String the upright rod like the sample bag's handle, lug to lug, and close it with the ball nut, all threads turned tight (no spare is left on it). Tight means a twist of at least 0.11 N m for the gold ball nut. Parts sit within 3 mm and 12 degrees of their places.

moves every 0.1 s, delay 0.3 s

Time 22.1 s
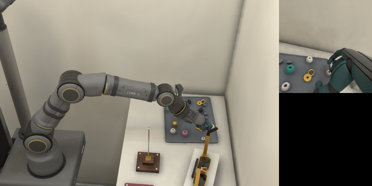C540 R555740485520592534586500448032t513509592i513570592m505537563e445685476

R503517505
R502509502
R500504500
Rt499500500
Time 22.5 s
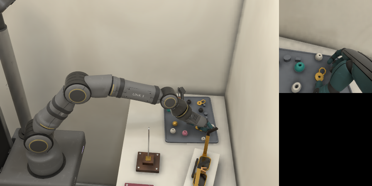C540 R558748490520592534586500448032t513509592i513570592m505537563e449688479

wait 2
Rt500505499i501494500
Rt500511499i501489500
Rt500503500i500498499
Rt499506499i500495499m500500498
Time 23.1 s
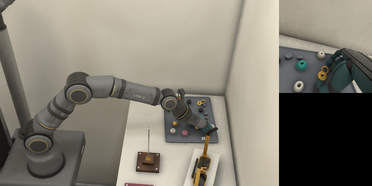C540 R559749491520592534586500448032t513509591i513570592m505537563e450689479

Rt500507498i501493498m500500497
hold
R501497499t500505499i501495499m500500497
R500488499m500500497
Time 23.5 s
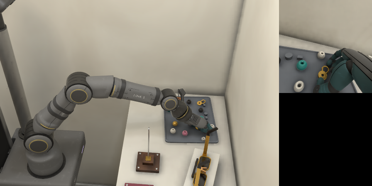C540 R559750491520592534586500448023t514515591i513564591m505537562e450689479

R500484499
R499486499t500506499m500500497
Rt500503500i500497500
Rm500500498
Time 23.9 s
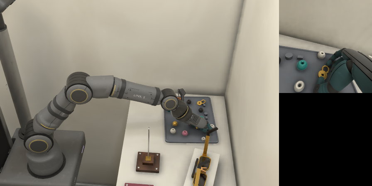C540 R559749491520592534586500448020t514516590i514562591m505537558e450689479

hold
Rt500504499i500496499
hold
R496491496500503500500
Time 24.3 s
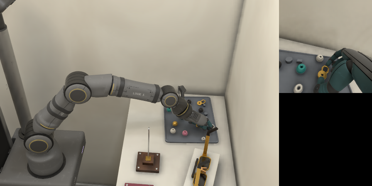C540 R559746491520592534586500448020t514517591i514562591m505537555e449688479

R487476489500506500500
R476461480500511500500
R465454471500515500500
R458452464500518500500t501505499
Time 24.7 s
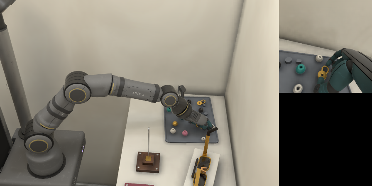C540 R558745490520592533585500447020t514517591i514562591m505537555e449688479

R455452461500519500500i501495498m500500499
R453452459500520500500t501506498i501494498
R453452459500520500500t500507498i501493498m500501498
R453452459500521500500t500508498i501492498
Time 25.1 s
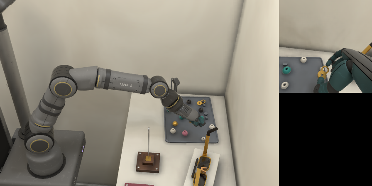C540 R548731482526592530576500435020t514517591i514562591m505537555e438681478

R453452459500521501500t500509497i501492497
R453452459500521501500
R453451460500520501500
R454456460500520500500
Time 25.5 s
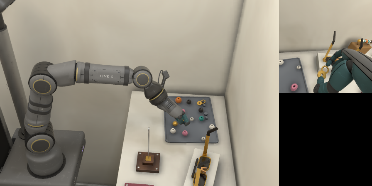C540 R533716469532592524560500420021t514517591i514561592m505538553e424676475

R454465460499519500500
R460479465499517501500
R469495473500513501500
R481505483500508501500
